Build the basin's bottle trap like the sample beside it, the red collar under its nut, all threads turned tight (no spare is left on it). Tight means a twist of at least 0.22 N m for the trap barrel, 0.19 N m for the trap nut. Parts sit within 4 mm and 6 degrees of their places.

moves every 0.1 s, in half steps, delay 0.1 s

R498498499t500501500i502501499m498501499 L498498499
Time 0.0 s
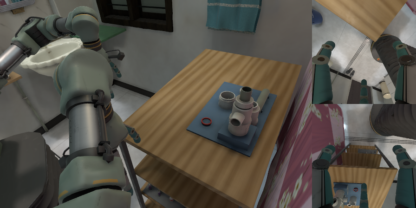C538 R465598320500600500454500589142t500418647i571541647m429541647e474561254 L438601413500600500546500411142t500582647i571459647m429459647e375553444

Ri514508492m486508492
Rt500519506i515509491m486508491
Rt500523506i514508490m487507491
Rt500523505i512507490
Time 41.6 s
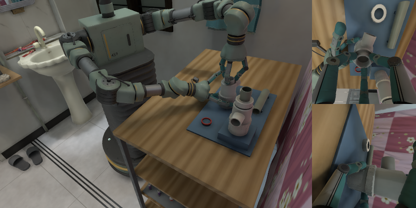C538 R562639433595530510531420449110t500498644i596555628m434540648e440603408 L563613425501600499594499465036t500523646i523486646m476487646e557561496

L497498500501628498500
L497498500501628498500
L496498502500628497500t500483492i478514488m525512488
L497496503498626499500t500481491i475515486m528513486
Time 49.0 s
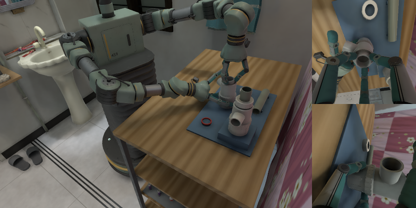C538 R562639433595530510531420449111t500497644i596555628m434540648e440603408 L563613424500600499581499442036t500523646i524486646m476488646e557560496

L497498503500628497500
L496498502501626498500m525507489
L496500502501626498500t500484492i475514487m527509486
L496502502501626498500t500481491i472515485m530511484
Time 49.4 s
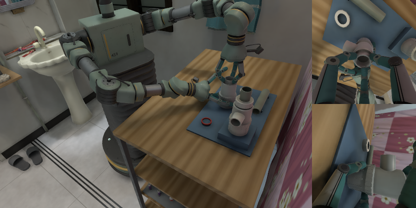C538 R562639433595530510531420449111t500497644i596555628m434540648e440603408 L563613424500600499524499403035t500523646i524486646m477487646e556558496

L497504503500626497500t500479489i469517482m532512482
L499504502500626497500
L499504502500626497500t500480490i469516482
L499502502501628498500i469516483
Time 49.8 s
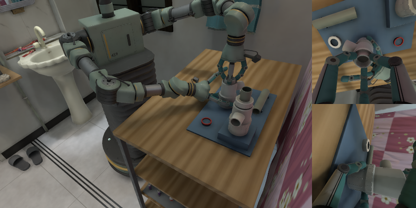C538 R562639433595530511531420449111t500497644i596555628m434540648e441603408 L563613424500600498446499416035t500522645i524487646m477487645e556556496

L497502503501624498500
L499502502501612498500
L499502502498596499500
L499502502500562500500i472520482m535508482
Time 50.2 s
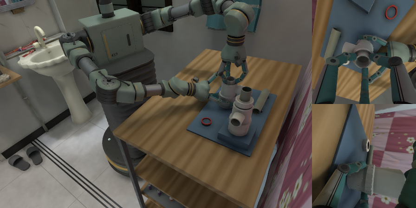C538 R562639433595530510531420449111t500497644i596555628m434538648e441603408 L563613424500600499403500475035t500522645i521483646m474490646e555555496

Li474522483m537506482
hold
Li475524483m538504482
Rt500499500
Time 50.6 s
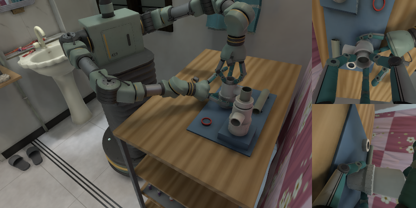C538 R562639433595530510531420448111t500497645i596555628m434538648e441603408 L563613424500600499400500493035t500522645i520482645m473491646e555554495

Rt500498499 Lt500485493i479516488m531506486
Rt500499498 L499498502498500499500t500495498i493507497m510502497
Rt500503497 L499496502498498499500t500501500i500499500m499500500
Rt500507495 L500496503500494500500t500502500i502499500m499499500
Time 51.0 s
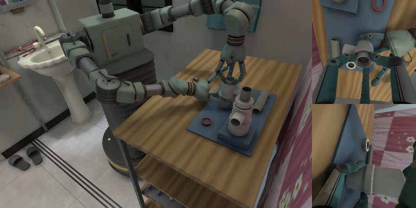C538 R562638433595530510531420448112t500493645i596555628m435537648e441603408 L563613424500600498400500493037t500524645i520483645m472492646e555554496

Rt500510494 L500494503500492500500t500502500i503498500m499497500
L500482503500486500500t500503500i504498500m498497500
L503468503498476499500t500514500i512496500m491491500
L515454505498452499500t500526500i519493501m486486500
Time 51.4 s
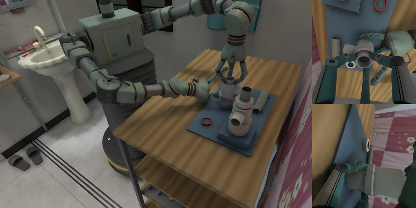C538 R562639433595530511531420448111t500496643i596555628m435539648e440603408 L564612425500600499401500486045t500529646i523480646m469489646e555553496

L529452507497428497500t500522500i517495501m489488500
L548464512497408497500t500510500m494493500
L563484515497394497500e502514494
L574504519494388498500t500498501i502500500
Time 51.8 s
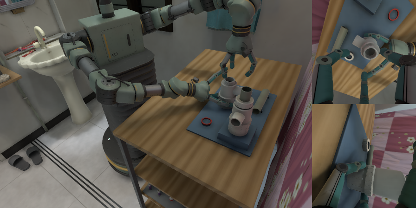C538 R562639433595530511531420448111t500496643i596555628m434538648e440603408 L570605426502600497418500442082t500551646i541475647m458476646e555551497

L578520517493386499500
L579532519491386498500m500499500
L579540519493386499500i501500500
L579550519490386499500
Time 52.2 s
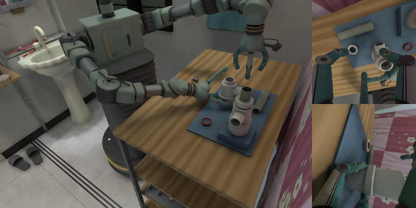C538 R562639433595530511531420448111t500496643i596555628m434538648e440603408 L586609429505600496478497402082t500549647i542475647m458476646e557558497

L578560517490386499500
L572570518489386501500
L563576515489390501500
L545572512489408501500
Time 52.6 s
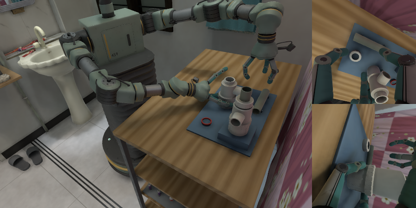C538 R562639433595530511531420448111t500496643i596555628m434538648e440603408 L601621432508600494549491413082t500549647i543475647m458475646e559567496

L526562510492430501500
L509538505496458499500
hold
L494498500498496499500
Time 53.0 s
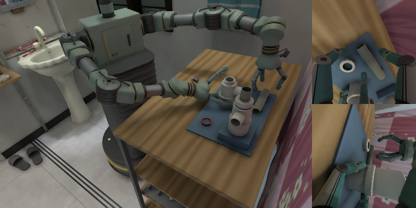C538 R562639433595530511531420448111t500496643i596555628m434538648e440603408 L606632433510599494580488441082t500549647i543475647m458475646e559573495

hold
hold
hold
hold
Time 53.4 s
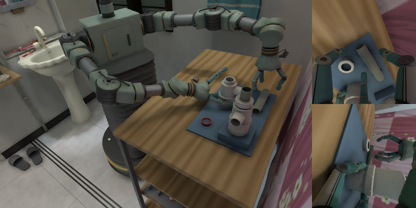C538 R562639433595530511531420448111t500496643i596555628m434538648e440603408 L606632433510599493580488441082t500549647i543475647m458475646e560573496

L495496503
L492496503
hold
L495496503
hold
